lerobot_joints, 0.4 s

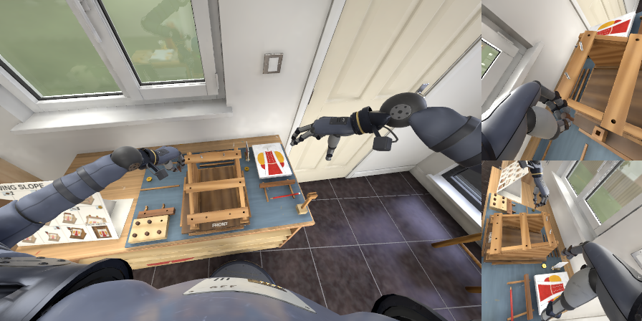R joints 81 64 -79 111 107 -53 -28, 494 -181 1172, 5 13 -99, 37 92 14, 96, tips 15 -12 123, 24 106 124, 7 107 125, -10 40 66, -22 39 60. L joints 10 67 -26 118 48 -48 16, 482 309 1015, 11 4 -99, -91 42 -8, 5, tips 15 -37 124, 25 -58 126, 6 -56 125, -10 -42 56, -22 -41 51. Torso joints 854. Base. Head 6 52. Camera 124 8 1559, 61 6 -79, 11 -99 0
{"right_j1.pos": 80.8, "right_j2.pos": 64.5, "right_j3.pos": -79.4, "right_j4.pos": 110.5, "right_j5.pos": 106.7, "right_j6.pos": -52.6, "right_j7.pos": -28.4, "right_grip.pos": 100, "right_thumb_x.pos": 15.5, "right_thumb_y.pos": -12.5, "right_thumb_z.pos": 123.0, "right_index_x.pos": 23.6, "right_index_y.pos": 105.9, "right_index_z.pos": 124.2, "right_middle_x.pos": 6.7, "right_middle_y.pos": 106.5, "right_middle_z.pos": 125.1, "right_ring_x.pos": -9.9, "right_ring_y.pos": 40.4, "right_ring_z.pos": 66.4, "right_little_x.pos": -21.5, "right_little_y.pos": 38.7, "right_little_z.pos": 59.5, "left_j1.pos": 9.9, "left_j2.pos": 66.7, "left_j3.pos": -26.1, "left_j4.pos": 117.9, "left_j5.pos": 48.0, "left_j6.pos": -48.4, "left_j7.pos": 15.5, "left_grip.pos": 5, "left_thumb_x.pos": 15.1, "left_thumb_y.pos": -36.8, "left_thumb_z.pos": 124.4, "left_index_x.pos": 24.6, "left_index_y.pos": -58.0, "left_index_z.pos": 125.6, "left_middle_x.pos": 5.6, "left_middle_y.pos": -55.5, "left_middle_z.pos": 124.6, "left_ring_x.pos": -9.7, "left_ring_y.pos": -41.7, "left_ring_z.pos": 56.2, "left_little_x.pos": -21.7, "left_little_y.pos": -41.1, "left_little_z.pos": 50.9, "t1.pos": 854.3, "forward.pos": 0.0, "left.pos": 0.0, "turn_left.pos": 0.0, "pan.pos": 6.0, "tilt.pos": 52.1}

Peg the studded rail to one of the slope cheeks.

{"right_j1.pos": 80.8, "right_j2.pos": 64.6, "right_j3.pos": -79.4, "right_j4.pos": 110.7, "right_j5.pos": 106.7, "right_j6.pos": -52.5, "right_j7.pos": -28.3, "right_grip.pos": 100, "right_thumb_x.pos": 15.5, "right_thumb_y.pos": -12.5, "right_thumb_z.pos": 123.1, "right_index_x.pos": 23.7, "right_index_y.pos": 105.9, "right_index_z.pos": 124.4, "right_middle_x.pos": 6.8, "right_middle_y.pos": 106.6, "right_middle_z.pos": 125.1, "right_ring_x.pos": -10.0, "right_ring_y.pos": 40.6, "right_ring_z.pos": 66.3, "right_little_x.pos": -21.4, "right_little_y.pos": 38.7, "right_little_z.pos": 59.5, "left_j1.pos": 23.7, "left_j2.pos": 59.3, "left_j3.pos": -30.8, "left_j4.pos": 111.1, "left_j5.pos": 54.1, "left_j6.pos": -53.7, "left_j7.pos": 2.3, "left_grip.pos": 0, "left_thumb_x.pos": 16.9, "left_thumb_y.pos": -48.3, "left_thumb_z.pos": 120.6, "left_index_x.pos": 23.1, "left_index_y.pos": -50.9, "left_index_z.pos": 123.8, "left_middle_x.pos": 5.5, "left_middle_y.pos": -51.5, "left_middle_z.pos": 122.8, "left_ring_x.pos": -9.7, "left_ring_y.pos": -42.3, "left_ring_z.pos": 55.7, "left_little_x.pos": -21.0, "left_little_y.pos": -40.4, "left_little_z.pos": 51.4, "t1.pos": 854.3, "forward.pos": 0.0, "left.pos": 0.0, "turn_left.pos": 0.0, "pan.pos": 6.0, "tilt.pos": 52.1}
